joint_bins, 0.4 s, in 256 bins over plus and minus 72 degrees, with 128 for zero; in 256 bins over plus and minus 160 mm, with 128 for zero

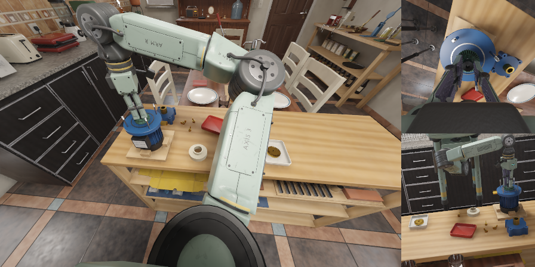R joints 21 117 -73 98 -60 101 151, 602 260 193, 0 0 -100, 93 38 0, 23. Torso joints 599. Base. Head 5 47. Camera 236 7 489, 68 6 -73, 9 -100 0

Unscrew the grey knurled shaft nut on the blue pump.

128 127 128 128 127 128 125 1 128 128 128 128 128 128
